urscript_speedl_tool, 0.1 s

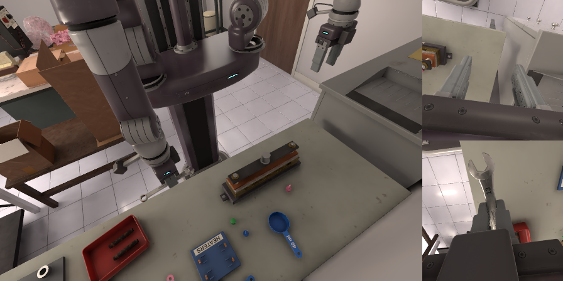R -161 482 270, 1 100 1, 54 0 -84, 13. L 342 344 599, -1 100 1, 87 1 48, 60. Base. Camera 1436, -7 76 65, 100 9 0

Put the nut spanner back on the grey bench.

speedl(in_tool([-0.021, -0.004, 0.244, 0.01, -0.02, -0.11]), a=5) # right
rq_move(255) # right
speedl(in_tool([0.000, 0.000, 0.000, 0.00, 0.00, 0.00]), a=5) # left
rq_move(92) # left
set_base([0.000, 0.000, 0.00])
